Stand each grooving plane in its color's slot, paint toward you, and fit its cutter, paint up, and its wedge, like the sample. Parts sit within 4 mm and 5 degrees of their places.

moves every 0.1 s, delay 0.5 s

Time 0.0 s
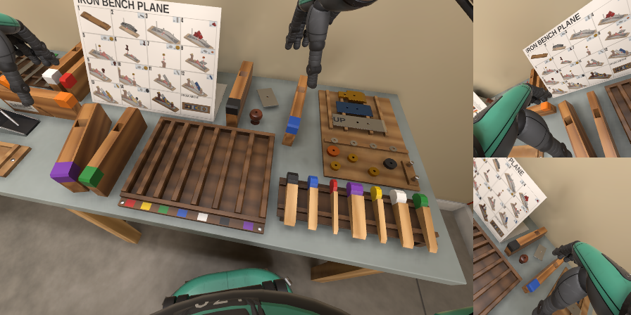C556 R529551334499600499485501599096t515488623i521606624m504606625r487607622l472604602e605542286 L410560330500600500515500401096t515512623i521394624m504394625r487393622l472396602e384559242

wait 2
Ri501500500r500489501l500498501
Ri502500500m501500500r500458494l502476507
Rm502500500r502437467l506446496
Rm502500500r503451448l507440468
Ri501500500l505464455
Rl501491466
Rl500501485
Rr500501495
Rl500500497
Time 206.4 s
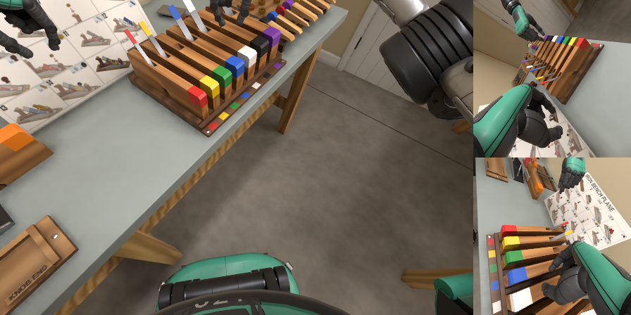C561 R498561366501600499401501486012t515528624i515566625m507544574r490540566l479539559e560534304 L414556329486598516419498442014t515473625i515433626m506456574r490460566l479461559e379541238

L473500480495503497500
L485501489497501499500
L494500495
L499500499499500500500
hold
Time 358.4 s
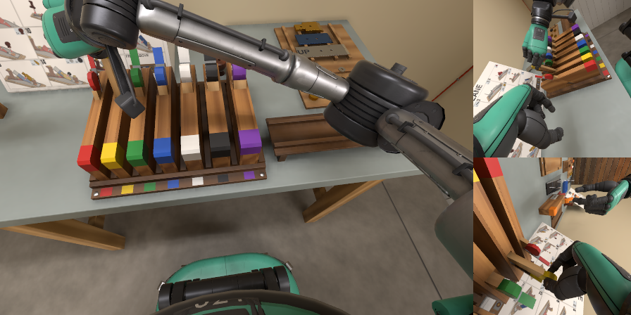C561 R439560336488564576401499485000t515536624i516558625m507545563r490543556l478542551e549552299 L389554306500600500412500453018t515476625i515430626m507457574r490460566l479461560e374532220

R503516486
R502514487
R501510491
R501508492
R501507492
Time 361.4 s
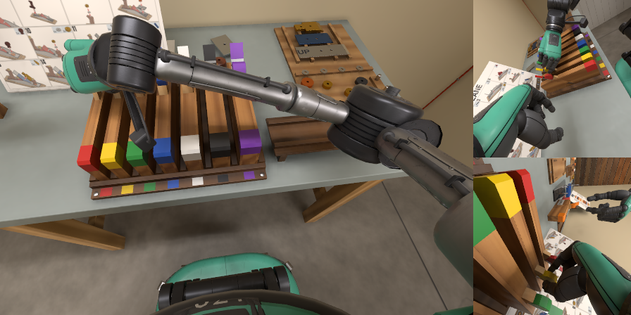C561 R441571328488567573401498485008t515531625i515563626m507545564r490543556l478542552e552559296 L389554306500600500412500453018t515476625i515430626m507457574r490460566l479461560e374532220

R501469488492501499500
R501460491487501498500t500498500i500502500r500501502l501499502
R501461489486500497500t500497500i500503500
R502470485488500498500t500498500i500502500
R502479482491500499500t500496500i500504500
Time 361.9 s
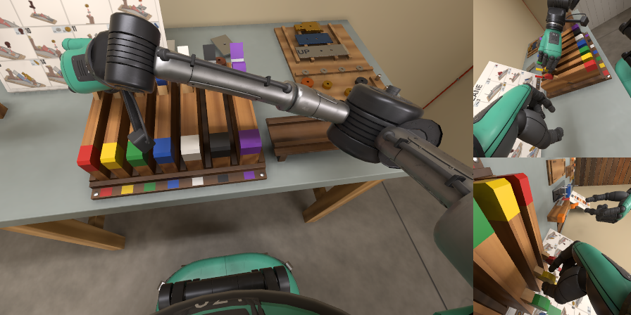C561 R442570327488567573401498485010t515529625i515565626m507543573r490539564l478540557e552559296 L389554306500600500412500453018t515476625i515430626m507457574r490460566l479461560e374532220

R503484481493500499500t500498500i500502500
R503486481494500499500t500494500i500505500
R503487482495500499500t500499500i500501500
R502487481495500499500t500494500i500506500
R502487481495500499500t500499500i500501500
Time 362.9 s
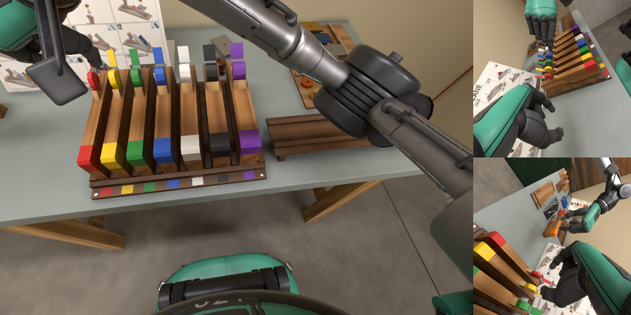C561 R444547310491586550401498486023t515521625i515573626m507543574r490540566l479539560e543548300 L389554306500600500412500453018t515476625i515430626m507457574r490460566l479461560e374532220

R502490485495500499500t500493500i500506500e503480505
R501493490e503487503
hold
hold
hold
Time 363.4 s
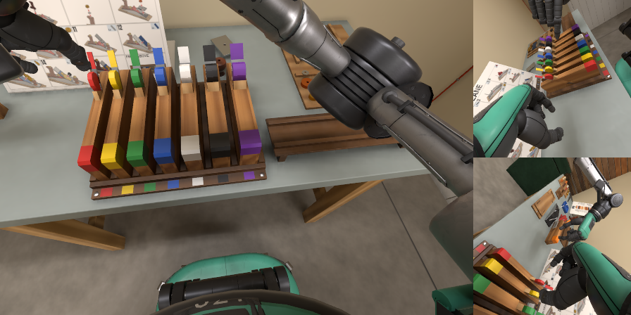C561 R445541300493591542401499487029t515516625i515578626m507543574r490540566l479539560e540543301 L389554306500600500412500453018t515476625i515430626m507457574r490460566l479461560e374532220

hold
R508505506503500501500t500503500i500499500
R516511513507500501500t500508500i500494500m500500499r500500499l500500499
R525518519510500501500t500504500i500496500m499500501r499500500l500499500
R528520522511499501500i500499500l500499500
R530522524512499501500t501507499i501493499m500500499r500500499l500500499
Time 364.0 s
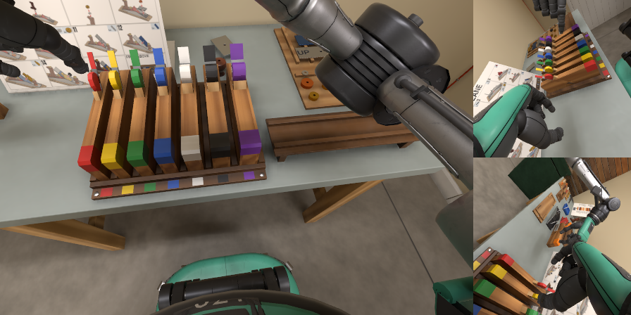C561 R446539297494592539401499486039t515509625i515584626m507543574r490540566l479539560e541538302 L389554306500600500412500453018t515476625i515430626m507457574r490460566l479461560e374532220

R529522524512499501500t500503500i500495500m501500500r501500500l500501500
R529522524513500501500t500504500i500495500
R529522524513500501500t500503500i500497500
R530522524512500501500t501509498i501491498m500500498r500501498l501500498
R529521523512499501500t500503500i500496500m499500500r499500500l501500500
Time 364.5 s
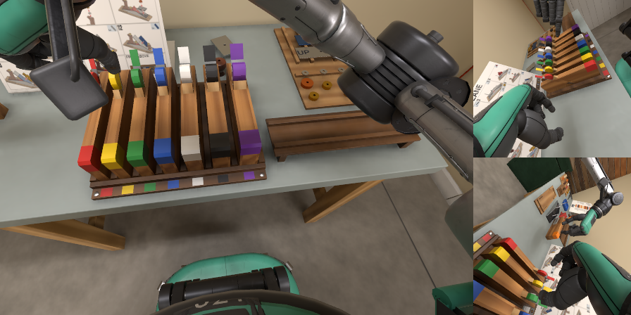C561 R454545304492586550401499486032t515514625i515580626m506543574r490540566l479538560e553543302 L389554306500600500412500453018t515476625i515430626m507457574r490460566l479461560e374532220

R525518520511499501500t499499500i499501500
R520515516509500501500t500502500i500498500m499500500
R511509509t500501500i500499500m500500501r500500501
R504504504t500503500i500498500
Rt500508499i500492499m500500498r500501498l500500498
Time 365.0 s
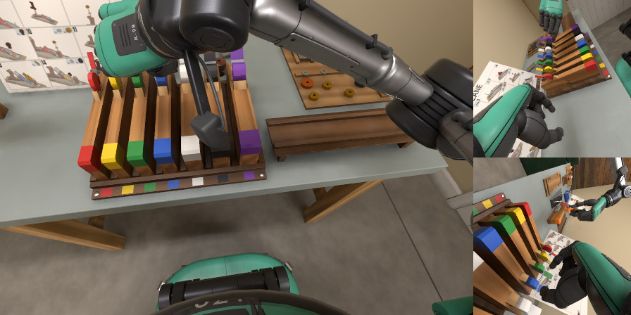C561 R469556318490573567401500485019t515522624i516571625m507543574r491540565l479539559e574551297 L389554306500600500412500453018t515476625i515430626m507457574r490460566l479461560e374532220

Rt500501500i500499500m500501500r500501500l500499500
Rt500506499i500494499m500500499r500500499l500500499
R500502502t499496501i499505501m500500502r500500501l500500501
R500507506t500496501m500500501
R500512510r500500501
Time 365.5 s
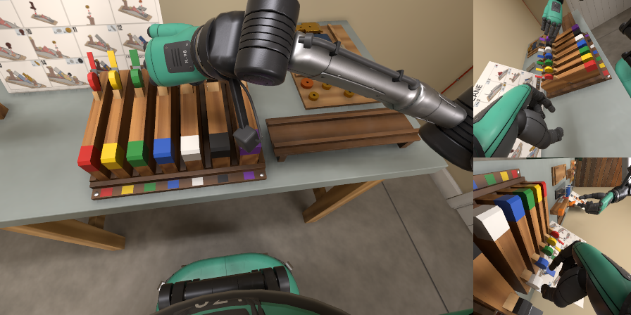C561 R477562325488564576401500485016t515525624i516569625m506543574r490540566l479539559e586554292 L389554306500600500412500453018t515476625i515430626m507457574r490460566l479461560e373532220

R500514512
R500513511
R499511510
R499509509499500500500
R499508509
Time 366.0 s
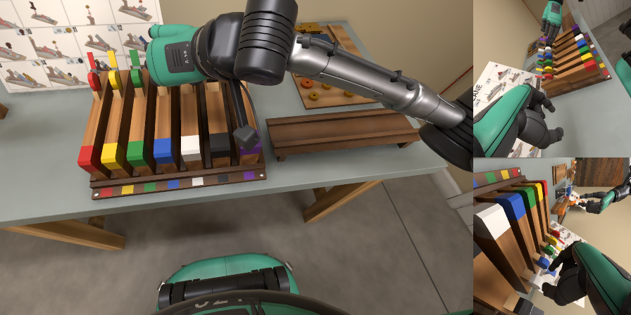C561 R477563326488564576401500485013t515527624i515567625m506543574r490540566l478539559e586555292 L389554306500600500412500453018t515476625i515430626m507457574r490460566l479461560e374532220

R499506507
hold
hold
hold
Rt500506500i500494500
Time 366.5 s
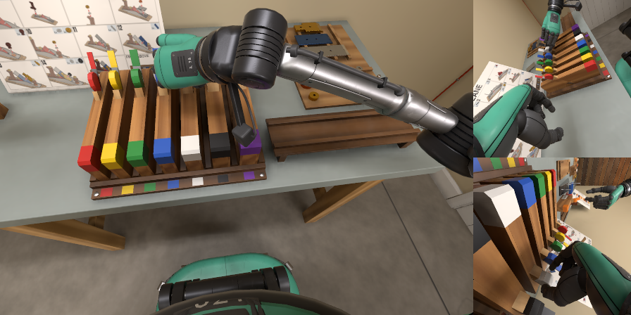C561 R476569331489565575401500485016t515525624i515569626m506543574r490540566l478539559e586557291 L389554306500600500412500453018t515476625i515430626m507457574r490460566l479461560e374532220

hold
Rt500505500i501494500
Rt500504500i501495500
Rt500503499i500495499
Rt501509497i501490496m500500498r500500498l501500498
Rt501515495i502485494m500500497r500500497
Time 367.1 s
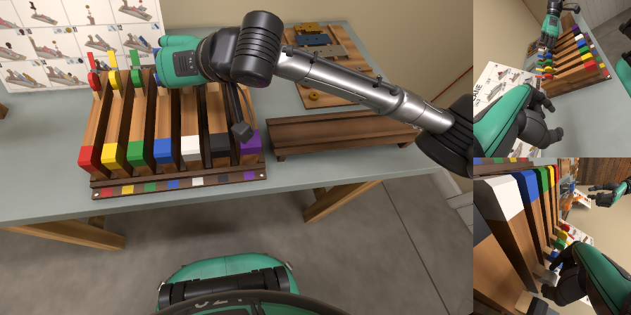C561 R476571333488565575401500485014t515526624i515568626m506543574r490540566l478539559e586557290 L389554306500600500412500453018t515476625i515430626m507457574r490460566l479461560e374532220

Rt501516495i502485495m500500497r500500497l501500497
Rt501516495m500500497r500500497
Rm500500497r500500497l501500498
Rm500500497r500500497l500500498
Rm500500497r500500497l500500498
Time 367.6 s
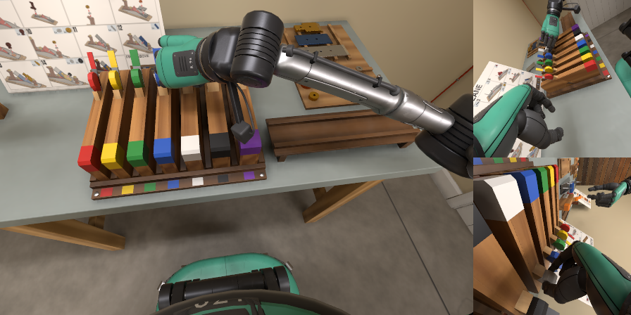C561 R476571333489565575401500485007t515530624i515562625m506544573r490540565l479539558e586557290 L389554306500600500412500453018t515476625i515430626m507457574r490460566l479461560e374532220

hold
Rm500500497r500501497l500501498
hold
Rm500500497l500501498
R500499499
Ri503485495m500501498r500501499l500501499
hold
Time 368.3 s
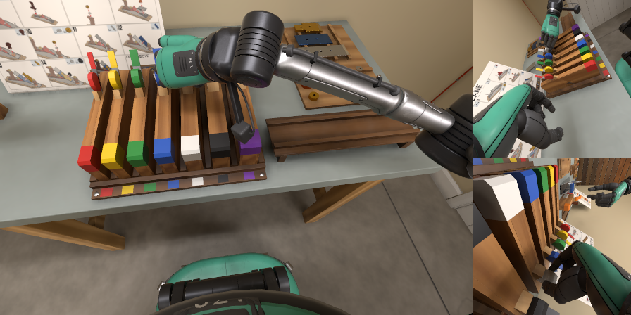C561 R476571333488565575401500485006t515531624i515562625m506544566r490540559l479540553e586557290 L389554306500600500412500453018t515476625i515430626m507457574r490460566l479461560e374532220

hold
R500501497t502523492i503478491r499501500
R500502495t503526490i504474489
R501502495t503527489i505473488r500501499
Rt504527489l500501500
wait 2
R500500498
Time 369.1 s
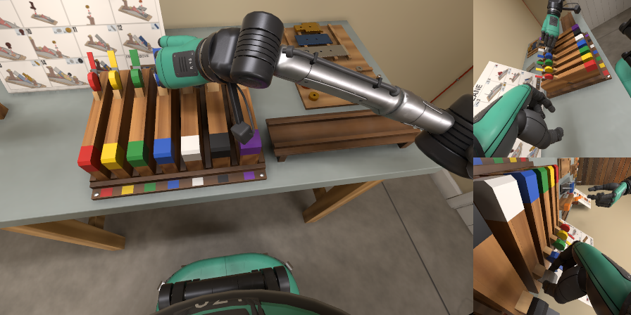C561 R476571333489565575401500485006t515532624i515561625m506545563r490542556l478541551e586557290 L389554306500600500412500453018t515476625i515430626m507457574r490460566l479461560e374532220

R500500500
R500499501t504525490i504474489
R500499502
hold
Rt503524491i505475490
hold
R500500501
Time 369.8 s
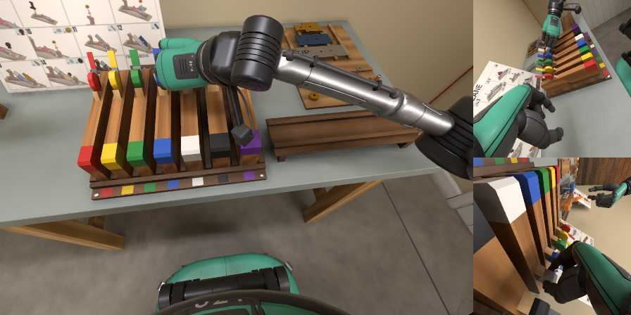C561 R476572333488565575401500485006t515532624i517562625m506545563r490543556l478542551e586557290 L389554306500600500412500453018t515476625i515430626m507457574r490460566l479461560e374532220

hold
Rt501512496i502488496
Rt500501500i500499500
Rt500499500i500501500
Rt500499500i500501500
R500500501t500499500i500502500
Rt500498500i500502500
Rt500494500i500505500m500499504r500499504l501498502
Rt500496500l500499503
Rm500499508r500498507l501498505
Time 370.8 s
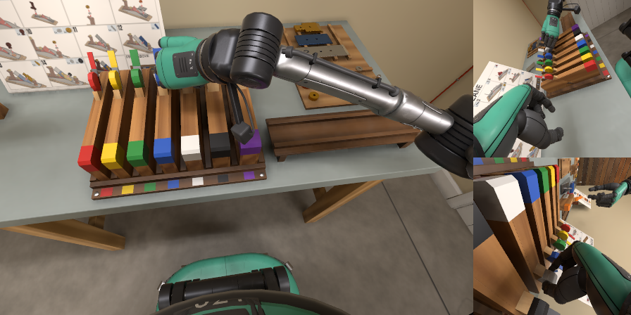C561 R476571333488565575401500485009t516530624i515563626m506545563r490543556l478542551e586557290 L389554306500600500412500453018t515476625i515430626m507457574r490460566l479461560e374532220

Rm500500506l500499504
R500496496m500500502r500500503
R501490490499500500500m500500502r500500502l500500502
R502478488495500500500m500500502r500500502
R502466491490500499500l501500502
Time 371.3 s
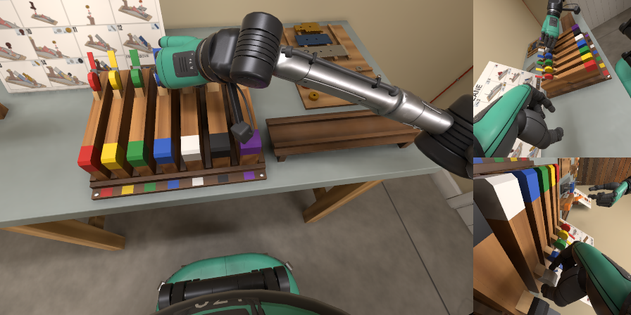C561 R476571334489565575401500485016t515525624i515569626m507544566r490542559l478541553e586557290 L389554306500600500412500453018t515476625i515430626m507457574r490460566l479461560e374532220

R501460491486500498500t500497500i500502500m500500502r500500501
R501463486486500497500
R502471481488500498500t500495500i500504500l500499501
R503478477491500499500
R504483477492500499500t500496500i500504500
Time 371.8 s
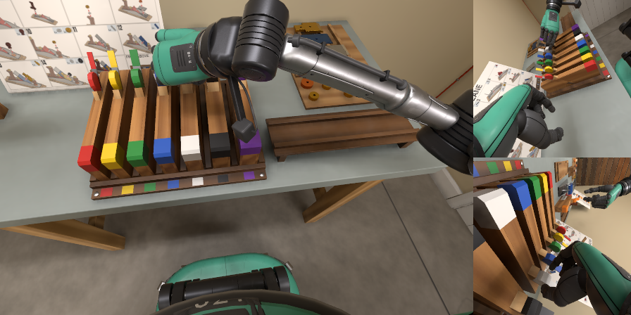C561 R476566330489568572401499485016t515525624i515569626m507543572r490541565l478540558e585556291 L389554306500600500412500453018t515476625i515430626m507457574r490460566l479461560e374532220

R504484477493500499500t500497500i500504500
R503484478493500499500t500496500i500504500e496488505
R502484478493501499500t500496500i500504500
R502484478493501499500t500496500i500503500
R503484477494500499500t500495500i500504500
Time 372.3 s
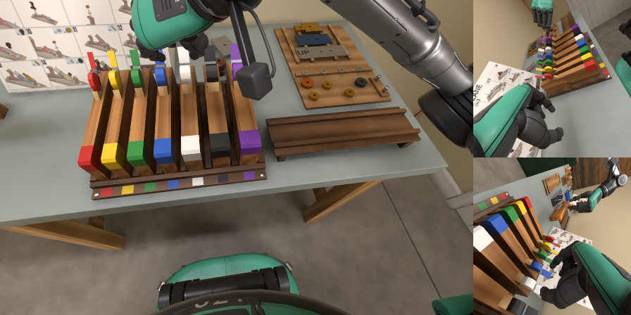C561 R478551321491582557401500485023t515520624i515573626m507543574r490541566l479539560e581547297 L389554306500600500412500453018t515476625i515430626m507457574r490460566l479461560e374532220

R503485478494500499500i500504500
R503486480494500499500t500496500i500504500
R502490486
R501495493498500499500
hold
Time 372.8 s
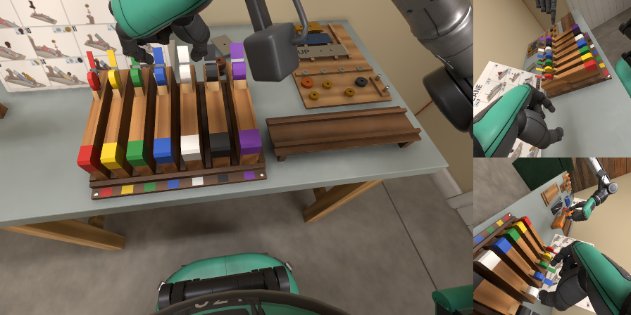C561 R479543309493588547401499485032t515514624i515579626m507543574r490541566l479539560e579541299 L389554306500600500412500453018t515476625i515430626m507457574r490460566l479461560e374532220

hold
hold
hold
hold
hold
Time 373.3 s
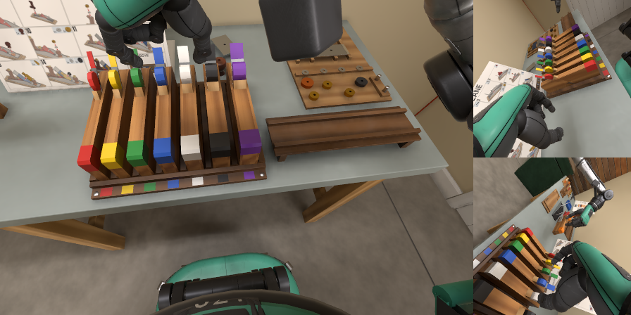C561 R480538302494591541401500485039t515510624i515584626m507543574r490541566l479539560e576538300 L389554306500600500412500453018t515476625i515430626m507457574r490460566l479461560e374532220

hold
hold
hold
hold
hold
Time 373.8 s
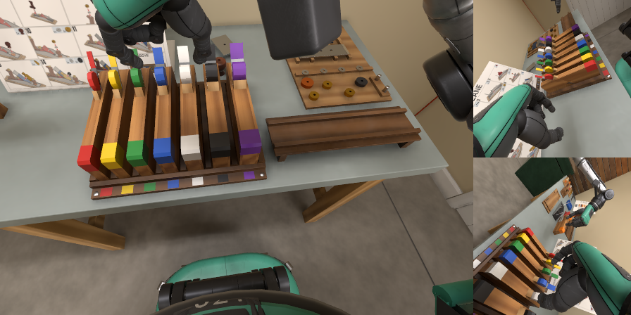C561 R480538302494591541401500485039t515510624i515584626m507543574r490541566l479539560e576538300 L389554306500600500412500453018t515476625i515430626m507457574r490460566l479461560e374532220

hold
hold
hold
hold
hold
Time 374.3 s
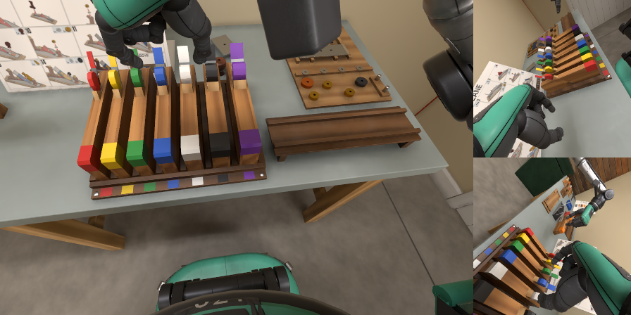C561 R480538302494591541401500485039t515510624i515584626m507543574r490541566l479539560e576538300 L389554306500600500412500453018t515476625i515430626m507457574r490460566l479461560e374532220

done
